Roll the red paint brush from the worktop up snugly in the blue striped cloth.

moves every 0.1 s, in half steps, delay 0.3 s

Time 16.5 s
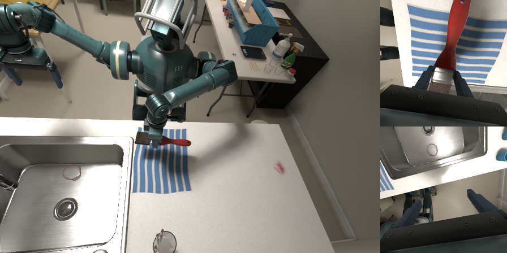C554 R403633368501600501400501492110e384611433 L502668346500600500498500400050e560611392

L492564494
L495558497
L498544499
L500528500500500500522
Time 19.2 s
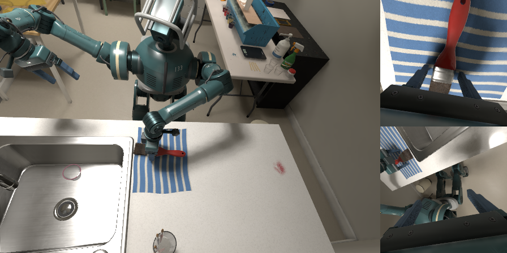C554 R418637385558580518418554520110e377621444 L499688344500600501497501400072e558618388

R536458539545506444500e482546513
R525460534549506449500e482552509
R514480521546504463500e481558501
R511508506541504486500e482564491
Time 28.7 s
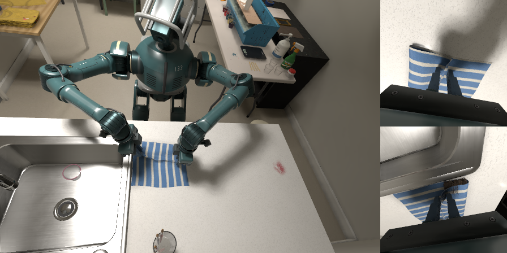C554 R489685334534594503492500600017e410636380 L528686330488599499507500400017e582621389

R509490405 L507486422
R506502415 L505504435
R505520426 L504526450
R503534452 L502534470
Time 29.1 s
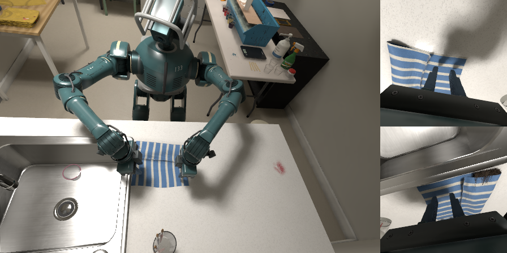C554 R491683316535594504492499600038e425639373 L530683316488599499507500400037e571629383

R501534480 L501530489
R497522496498502499500 L501516498
L500508500
hold
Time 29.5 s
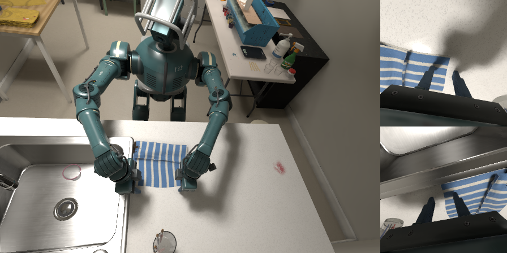C554 R492689305535594504492499600044e437643370 L530689309488599499507500400044e564636380

R501504498 L500508500
R500504500500500500485 L500508500501500498486
R500504504 L500506504
R499504511500500500474 L500504509500500500472
R500504513e479490505 L501504512e521480507
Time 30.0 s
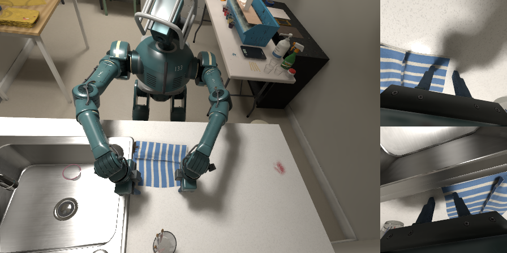C554 R492690305535594503493500600044e436644370 L531689309488599499507500400044e563637380

R500504513499500502477 L499504515500500500490
R499504515 L499504515500500500492
R499504515 L501504516500500500493
R497504510 L501504512
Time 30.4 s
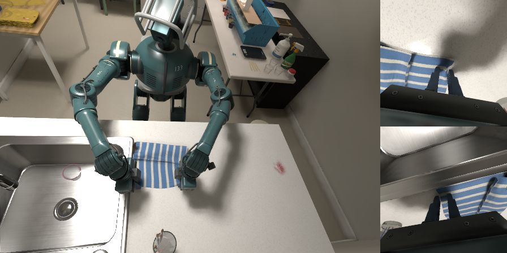C554 R492690308535594503493500600011e432642371 L530689311488599499507500400014e567633381

L499504506500500500495
R499504502
hold
hold
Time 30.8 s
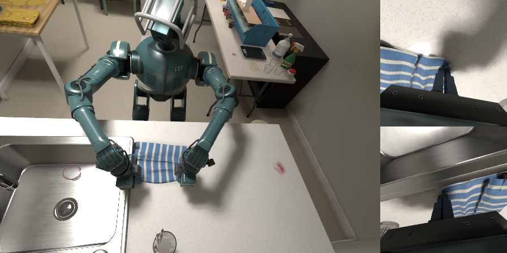C554 R491690310535594502493500600002e429642371 L530689314488599499507500400005e570631382

hold
hold
hold
R498484504 L501486503
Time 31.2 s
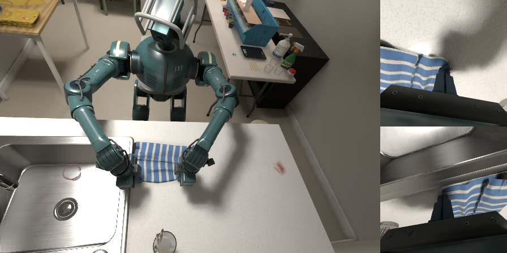C554 R491690311535594502493500600002e429642371 L530689314488599499507500400002e570631382

R497460510 L501466507
R498434521 L500444518
R498420535 L498432530
R496418550 L496428543
R495422561 L495430554
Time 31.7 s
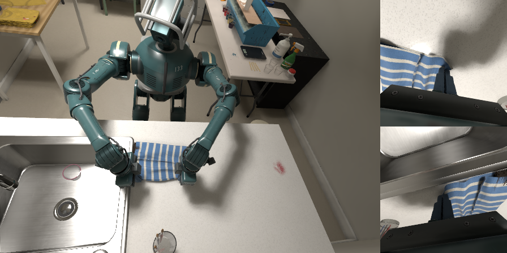C554 R491682313535594502493500600002e428638372 L530682316488599499507500400002e571628384

R494434571 L494440563
R494444580 L494450571e537450542
R492458588e449472537 L492464579e538452545
R493472596e447478537 L492476584e539460545
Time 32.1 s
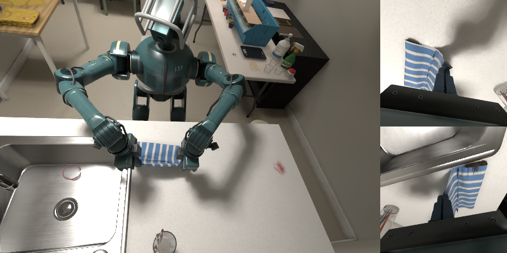C554 R490665326534594502493500600002e420629378 L529667327488599499507499400002e577617390

R493492596e447490536 L494492585e541470542
R493510596e448500534 L494508585e540478539
R493530591e450508530 L491526581502500501500e535486532
R492548584e455516526 L492540575e530492525
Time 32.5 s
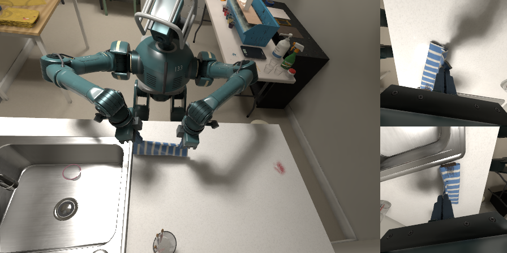C554 R488659346534594502493501600002e408625386 L527662346488599499507499400002e586608400

R492566571e462522521 L493556564
R494578558e468526515 L495568554
R497584541e477530506 L496572538
R498582526e484530501 L496570525
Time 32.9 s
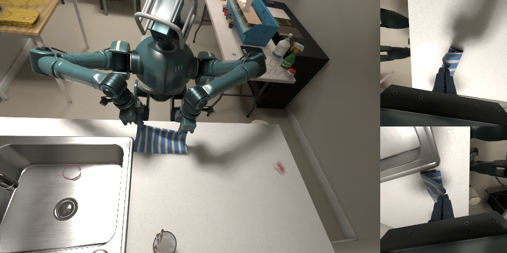C554 R486666362535594502493501600002e398628392 L526668361488599499507500400002e592606406

R499566511e490524497 L499556511
R499544502500500500515e497514496 L500538500500500500515
R498524499 L501518498
hold
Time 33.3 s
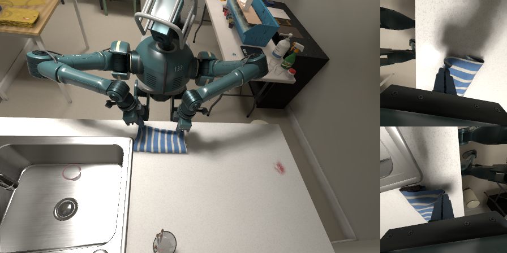C554 R486685371535594503493500600002e394634392 L525685368488599499507500400002e593608405

L500500500
hold
hold
hold
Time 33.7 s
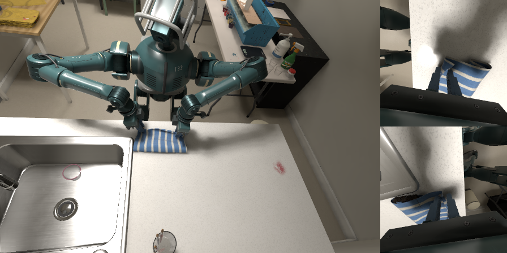C554 R485689371535594503493500600017e394635392 L525687368488599499507500400017e593609404

R502496517 L502496517
R506488532500500500540 L504488531500500500540
R507460526500500500540 L505462530500500500540
R506438505500500500540 L505442512500500500540
R508448459500500500540 L506448467500500500540
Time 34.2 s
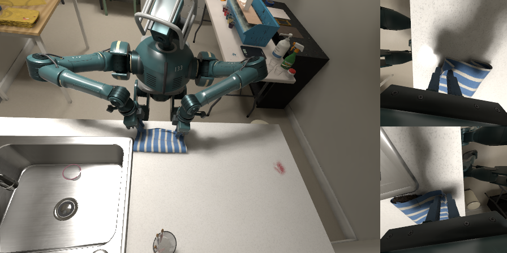C554 R486688373535594503493500600017e394634393 L525687370488599500507500400018e595608406

R511472415500498500540 L507470427500500500540e483506480
R512492396503498499540 L505492403500500500534e471516465
R510506399500500500532 L506510406e470524457
R508534425 L505536435500500500500e479528462
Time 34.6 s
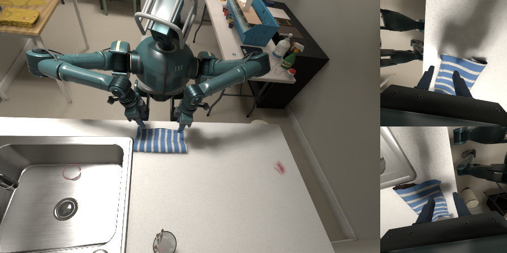C554 R487677369535594502493500600053e398631390 L526676368488599499507500400054e595607407

R505558455 L502558465
R502558479 L501554485
R499540493 L500536496
R500520500 L501520503
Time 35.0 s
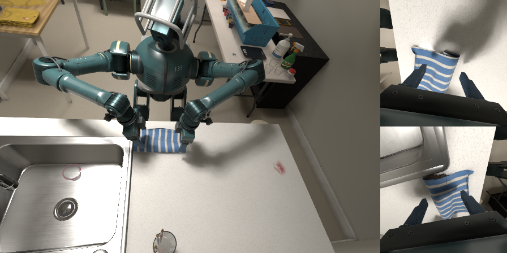C554 R490682350535594503492500600089e404635384 L527681351488599500507501400084e590613398

hold
L500500500
R500500500500500500460 L500498500500500500460
R500500500500500500460 L500500500500500500460
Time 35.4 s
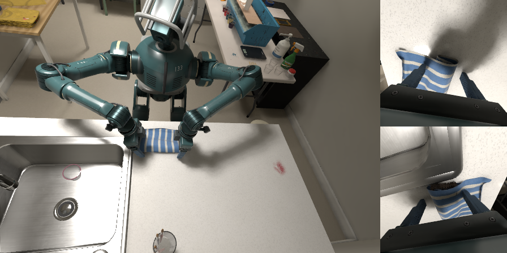C554 R490689349535594503492500600090e404637383 L528688350488599499507500400084e590615397

R500500500500500500460 L500500500500500500460
R500500500500500500460 L500500500500500500460
R500500500500500500460 L500500500500500500460
R500500500500500500490 L500500500500500500460
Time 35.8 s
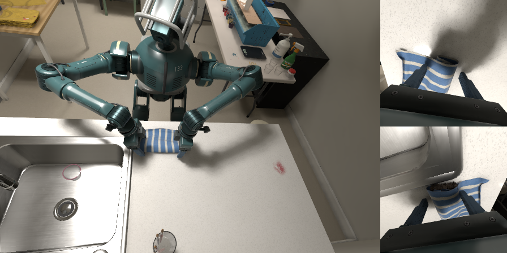C554 R490689349535594503492500600070e404637383 L528688350488599499507500400069e590615397

R500500500500500500490 L500500500500500500490
R500500500500500500490 L500500500500500500490
R499500502500500500490 L500500500500500500490
L501500498500500500490
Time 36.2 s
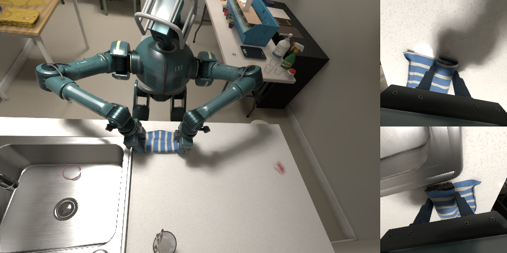C554 R490689349535594502493500600052e404637383 L528688350488599499507500400035e590615397

L501500498500500500490
L501500498500500500490
hold
hold
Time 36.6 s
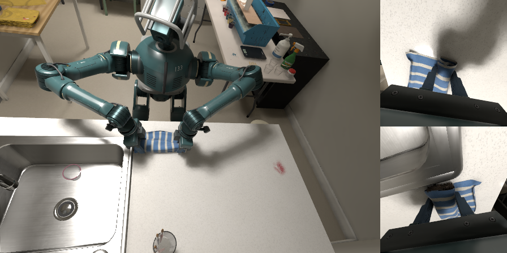C554 R490689349535594502494500600052e404637383 L528688350488599500507500400032e590615397

hold
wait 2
R503484495e507488499 L502482492
R506464488e514478498 L506464485
R508444481 L508442477
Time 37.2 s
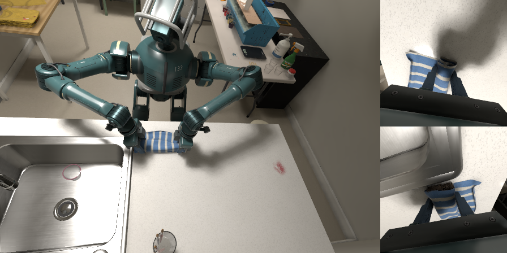C554 R490689349535594502494500600052e404637383 L528688350488599500507500400032e590615397

R509430475 L510430472
R510424467 L511424463
R510434464 L511434463e478486500
R506482488 L506482485
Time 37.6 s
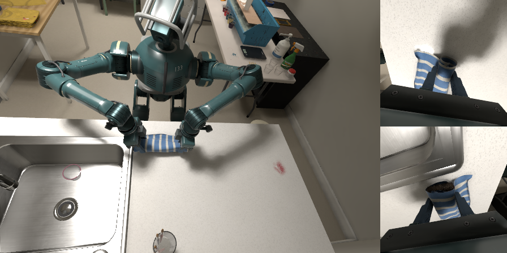C554 R491680345535594502494500600052e408632383 L529679347488599500506501400032e589613398

R502534517 L502534514498498499500
R498562542 L497560539
R498564555 L497562553
R497558562 L495556561
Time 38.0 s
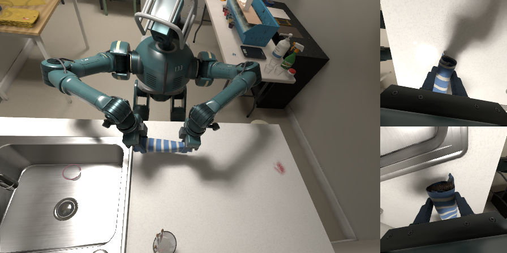C554 R493674342535594502494500600052e411630382 L531673343488599500507500400032e588612398

R497548562e475508514 L496548559e519496515
R497534548 L496534547e511494513
R498520533 L497520532e507496508
R498510517 L497508514
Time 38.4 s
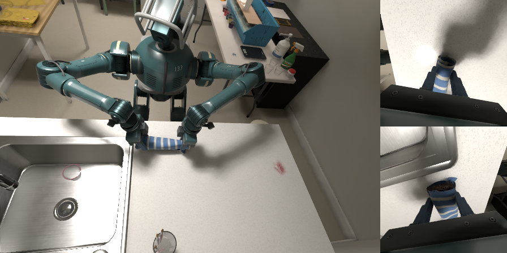C554 R492685352535594502494501600052e404634384 L530684354488599499507500400032e594612401

L498504504
hold
L500502500
R502500501502496501528 L500502500500500500538
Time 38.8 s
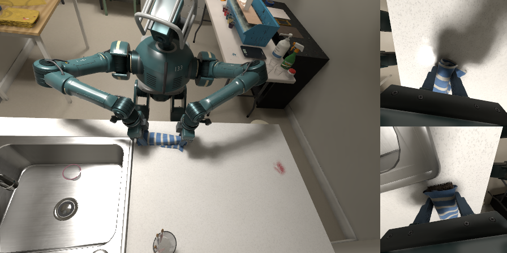C554 R492689358535594502494501600052e402634385 L529687360488599499507500400032e595612402

hold
R500500500500498500500
hold
hold
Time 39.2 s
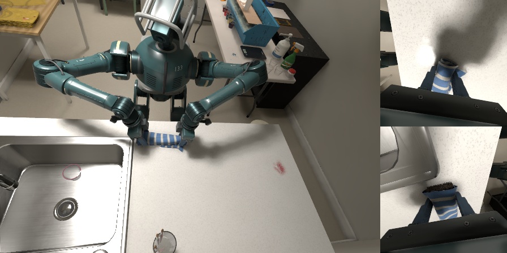C554 R492689359535594503492500600068e402635385 L530688360488599500507500400050e595612402

hold
R499496497 L500496500
R498480499 L500480500
R500458500 L500458500
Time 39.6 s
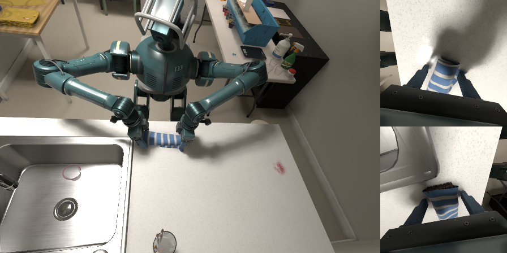C554 R492689359535594503492500600080e402635385 L529688360488599499507500400070e595612402

R498432504 L503432504
R494412508 L505412507
R489400512e501460519 L507400513500498500500e502468535
R487404516e501460521 L510404515e502468535
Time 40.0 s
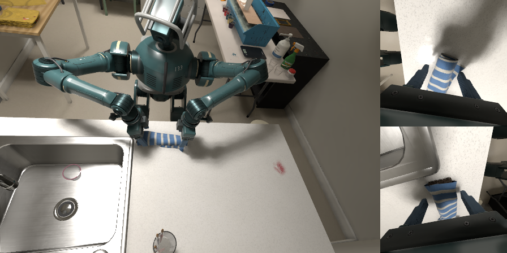C554 R491678359535594503492500600080e402632386 L530676360488599499507500400070e595610404

R490422515 L510422515e502478526
R493446510 L508446511e502486517
R495472504 L504472505
hold
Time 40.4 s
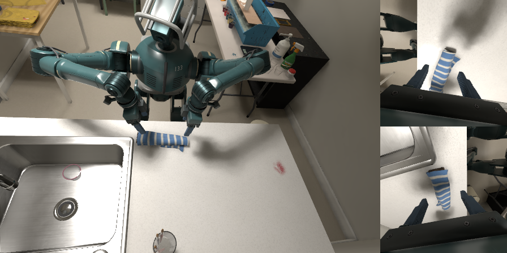C554 R489660362535594502493500600080e402624390 L532659363488599499508500400070e596604411

hold
hold
hold
hold
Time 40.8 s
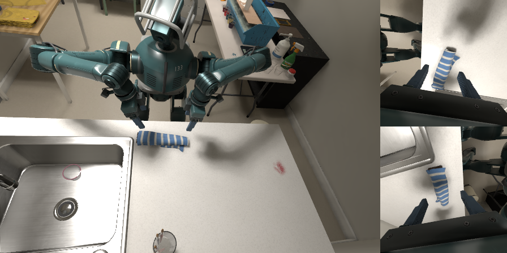C554 R488656362535594503492500600080e402623391 L532655364488599499508500400070e596603412

hold
hold
hold
hold
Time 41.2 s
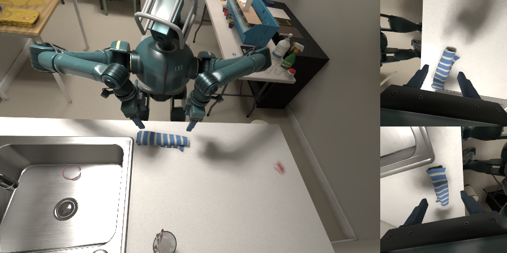C554 R488656362535594503492500600080e402623391 L532655364488599499508500400070e596603412

hold
hold
hold
hold
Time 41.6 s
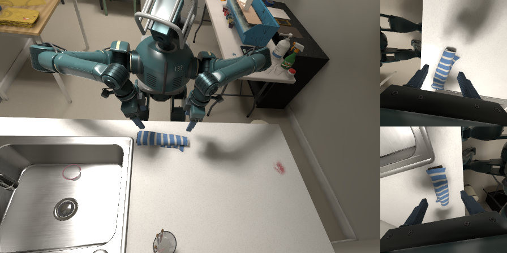C554 R488656362535594503492500600080e402623391 L532655364488599499508500400070e596603412

done
